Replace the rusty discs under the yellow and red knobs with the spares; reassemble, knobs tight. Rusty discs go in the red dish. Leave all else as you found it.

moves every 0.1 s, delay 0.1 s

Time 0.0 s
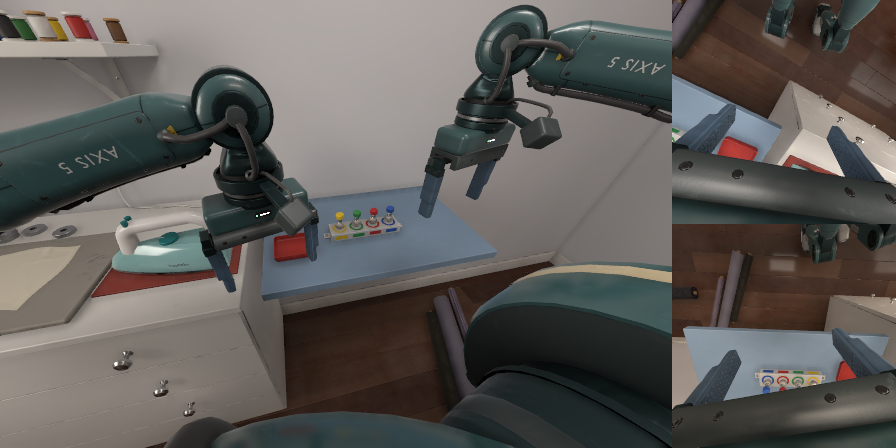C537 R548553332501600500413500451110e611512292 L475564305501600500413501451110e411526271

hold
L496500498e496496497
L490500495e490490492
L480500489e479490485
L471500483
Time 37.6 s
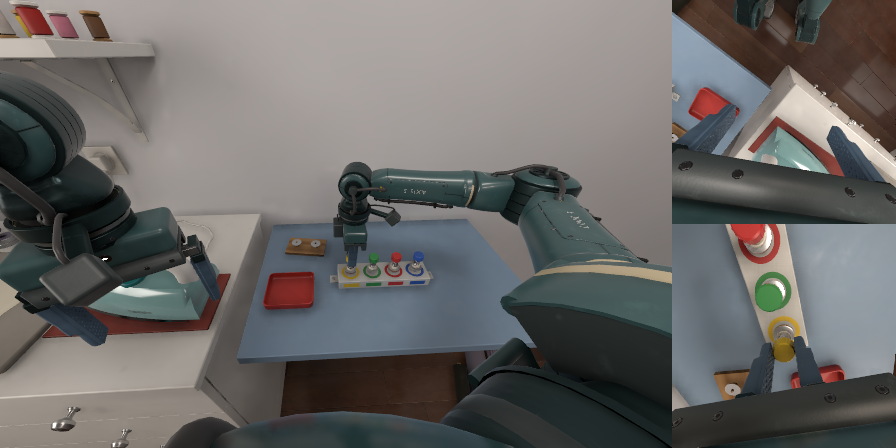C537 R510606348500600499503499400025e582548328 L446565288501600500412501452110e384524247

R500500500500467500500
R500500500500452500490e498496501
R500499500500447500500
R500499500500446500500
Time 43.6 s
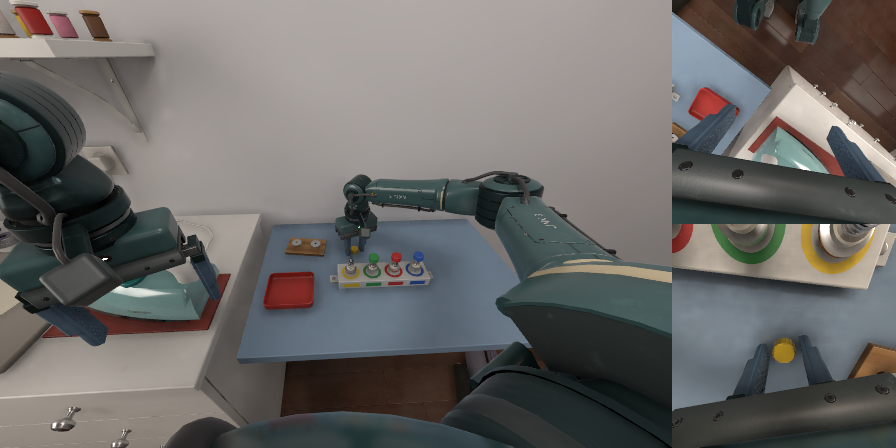C537 R515624374500600500407500462037e574552331 L446565288501600500412501452110e384524247

R499467497500500500503
R498462488
R496463475
R494468464
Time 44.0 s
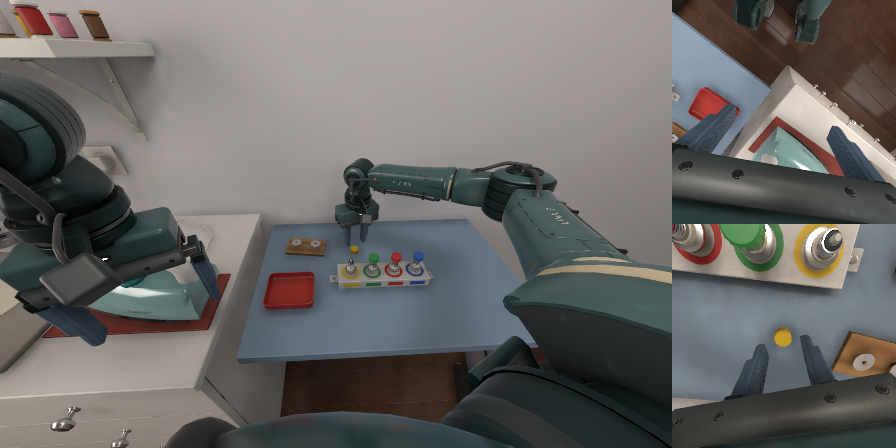C537 R514611372500600500407500462040e576547331 L446565288501600500412501452110e384524247

R492474456
R492482456
R493491462
R495504473e502498499
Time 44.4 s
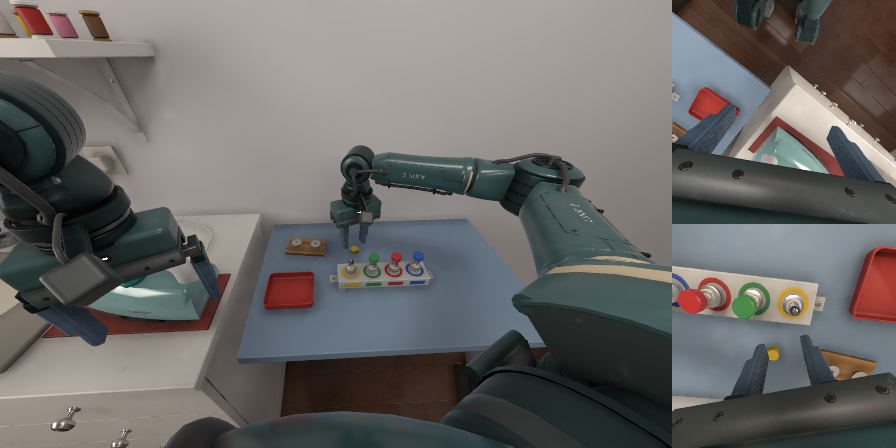C537 R511600355500600500407501462040e581543329 L446565288501600500412501452110e384524247

R497518485
R499528495499500500500
R500533499
R500528500
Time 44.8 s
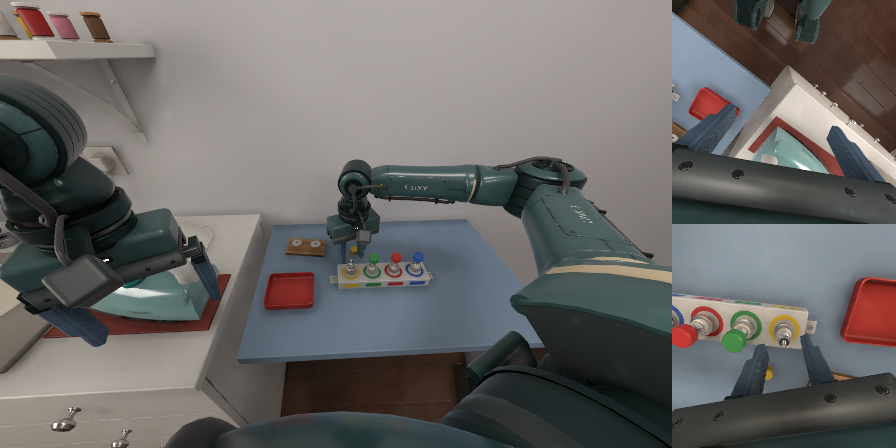C537 R512604348501600500407501463040e583543328 L447563289501600500412501453110e385522248

R500518500
R500508500
R500503500
hold
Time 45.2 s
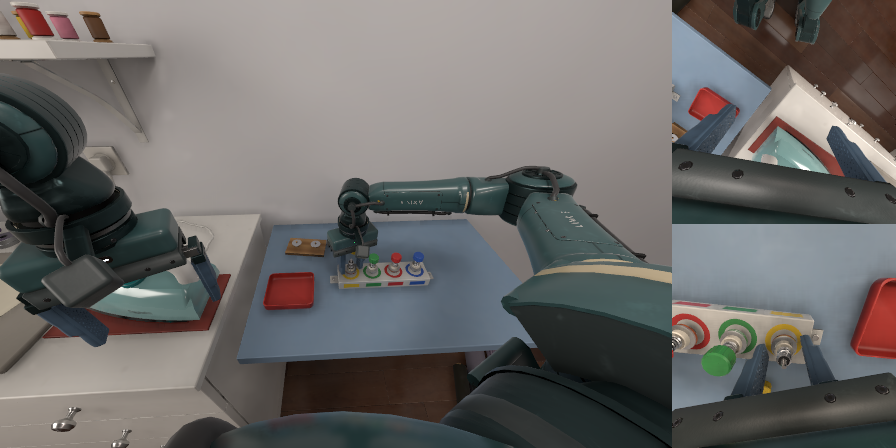C537 R512612348501600499407500463040e583546328 L447563289501600500412501453110e385522248

hold
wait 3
R500499501
hold
hold
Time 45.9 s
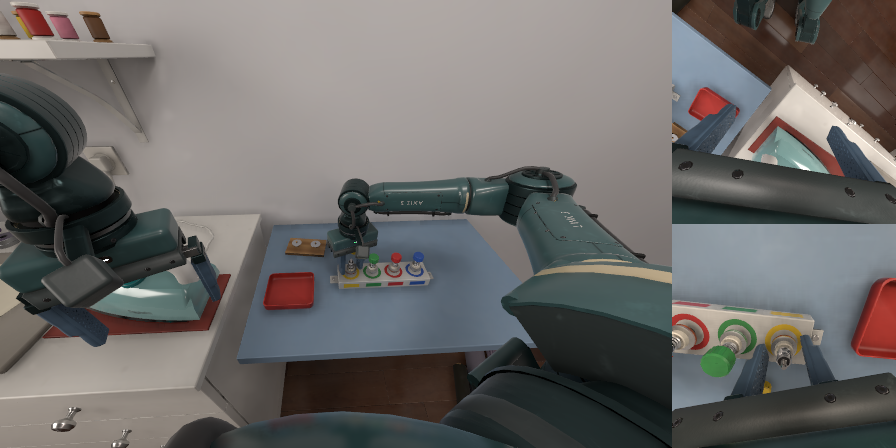C537 R512612348501600499407500463040e583546328 L447563289501600500412501453110e385522248

hold
R500500500500500500481
hold
hold
hold
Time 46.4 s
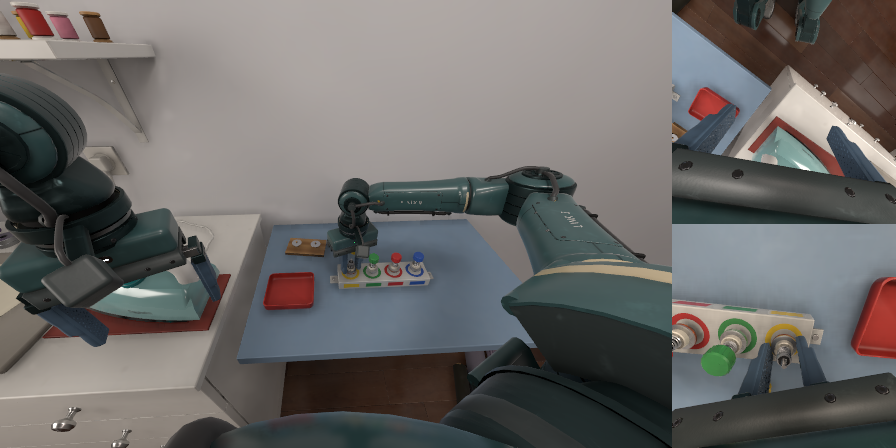C537 R512612348500600499407500463029e583546328 L447563289501600500412501453110e385522248

hold
R500500500500500500492
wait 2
R500494500
R500487500
R500483500
R500485500
